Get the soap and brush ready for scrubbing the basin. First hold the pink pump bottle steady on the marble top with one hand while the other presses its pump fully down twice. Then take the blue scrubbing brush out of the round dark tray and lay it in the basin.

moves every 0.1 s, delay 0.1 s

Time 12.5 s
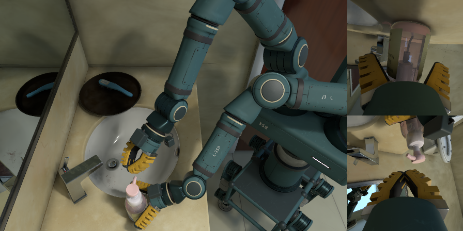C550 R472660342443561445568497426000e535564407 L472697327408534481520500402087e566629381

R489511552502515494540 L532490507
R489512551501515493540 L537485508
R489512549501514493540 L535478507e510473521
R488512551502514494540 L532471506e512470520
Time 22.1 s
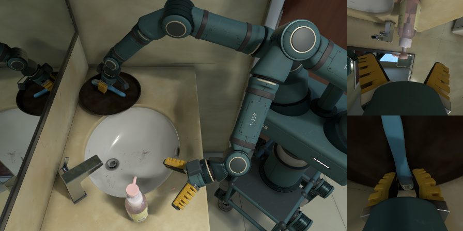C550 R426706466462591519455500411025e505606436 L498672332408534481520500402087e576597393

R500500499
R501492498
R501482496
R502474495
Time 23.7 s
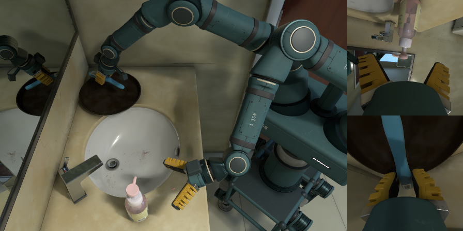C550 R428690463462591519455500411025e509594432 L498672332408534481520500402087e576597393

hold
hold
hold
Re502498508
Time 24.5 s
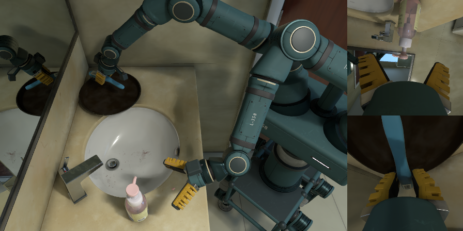C550 R428690463462591519455500411025e510593437 L498672332408534481520500402087e576597393

Re503499514
Re503499515
Re503500515
R501500498e503500513
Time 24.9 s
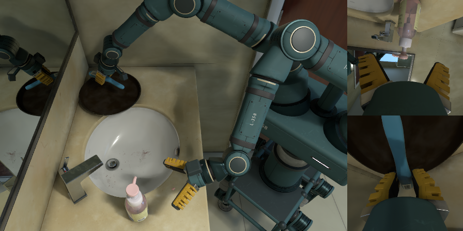C550 R428690463463591519455500411025e511593443 L498672332408534481520500402087e576597393

R505500488500502500500e502495499
R510500475500504500500e501490482
R515501461500506500500e501487468
R519502454500508499500
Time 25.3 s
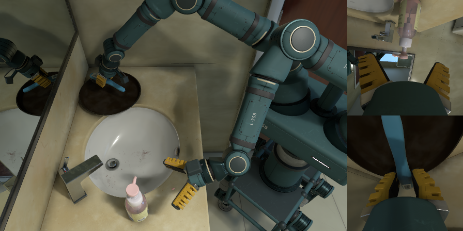C550 R430690457463591520453500412025e512590443 L498672332408534481520500402087e576597393

R521502450499509499500
R521502450499509499500
R521503450500508499500
R520503451500508499500
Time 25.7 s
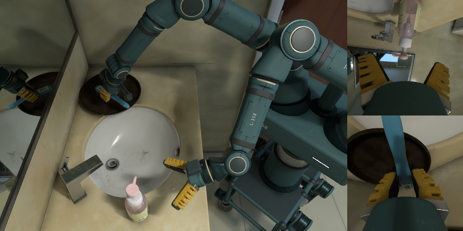C550 R439691436466591523442499419025e514585424 L498672332408534481520500402087e576597393

R520504450499509499500
R520508450499509499500
R519514454500509499500
R518523455500509499500e503515464
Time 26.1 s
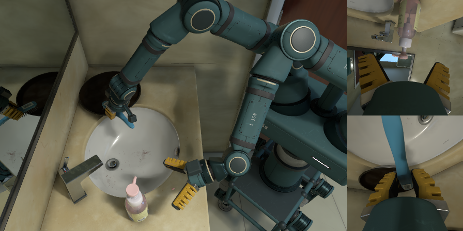C550 R447693415470592526432499427025e517584407 L498672332408534481520500402087e576597393

R516532461500509499500e499523468
R513540468499508499500
R509545478499507500500
R506549486499506500500
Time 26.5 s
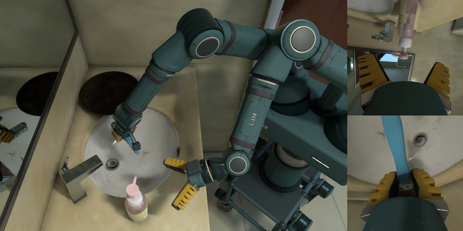C550 R454706397476592530423500437025e517594392 L498672332408534481520500402087e576597393

R503551492499505500500
R501550497499504500500
R500543500500503500500
R500535500500502500500
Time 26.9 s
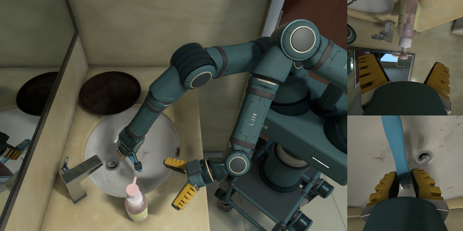C550 R456729393479593531417500444025e513613385 L498672332408534481520500402087e576597393

R501527500499502500500
R501520500
R500511500500501500500
hold
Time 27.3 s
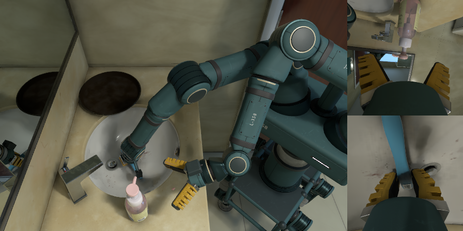C550 R456741393480593531416500446025e512625384 L498672332408534481520500402087e576597393

hold
hold
hold
hold
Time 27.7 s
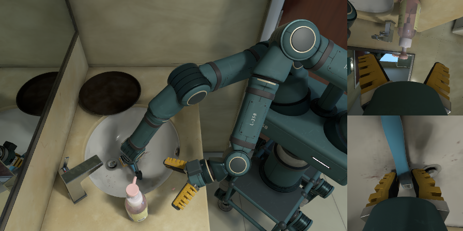C550 R456742393480593532416500446025e512626384 L498672332408534481520500402087e576597393

hold
R500501500500500500528
hold
hold
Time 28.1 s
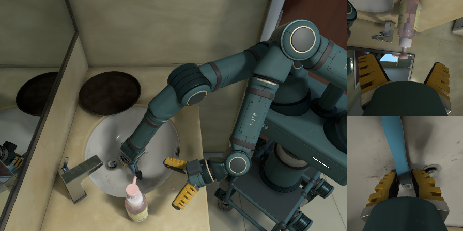C550 R456742393480593532416500446025e512626384 L498672332408534481520500402087e576597393

hold
hold
hold
R500494500
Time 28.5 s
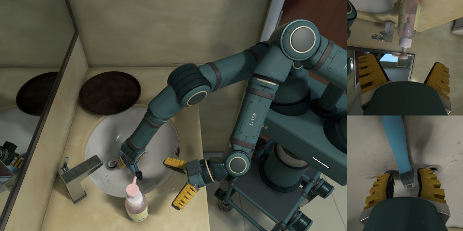C550 R456742393480593532416500446049e512626384 L498672332408534481520500402087e576597393

R501482501
R502468501
R504456501e505459505
R507449501
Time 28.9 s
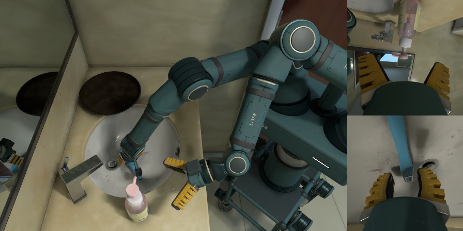C550 R456735393480593532416500446049e513619384 L498672332408534481520500402087e576597393

R511447502
R511457503e510458512
R506477502e502477516
Re496493515
